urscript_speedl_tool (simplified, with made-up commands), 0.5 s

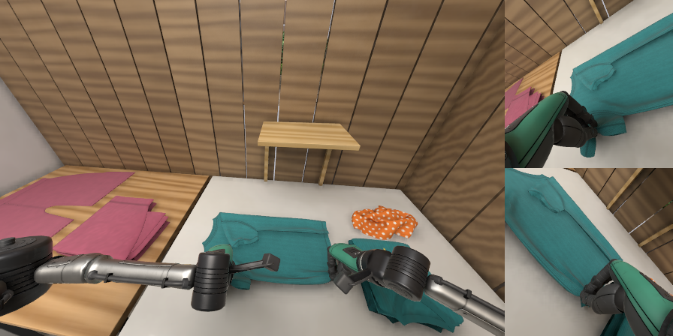R 221 509 235, 0 100 -6, -22 6 97, 0, tips 14 43 124, 21 47 125, 5 52 125, -13 47 121, -28 49 109. L -71 478 219, 1 100 -6, 21 -6 -98, 0, tips 15 -40 125, 22 -52 126, 4 -49 125, -12 -47 122, -28 -49 109. Base. Camera 1343, -1 54 84, 100 1 0

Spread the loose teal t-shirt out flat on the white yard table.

right: speedl(in_tool([-0.014, 0.035, -0.030, 0.30, 0.07, 0.43]), a=5)
right: rq_move(254)
right: set_thumb([0.000, 0.000, 0.000])
right: set_index([0.000, 0.000, 0.000])
right: set_middle([0.000, 0.000, 0.000])
right: set_ring([0.000, 0.000, 0.000])
right: set_little([0.000, 0.000, 0.000])
left: speedl(in_tool([0.031, -0.085, -0.074, -0.30, -0.08, 0.39]), a=5)
left: rq_move(255)
left: set_thumb([0.000, 0.000, 0.000])
left: set_index([0.000, 0.000, 0.000])
left: set_middle([0.000, 0.000, 0.000])
left: set_ring([0.000, 0.000, 0.000])
left: set_little([0.000, 0.000, 0.000])
set_base([0.000, 0.000, 0.000])
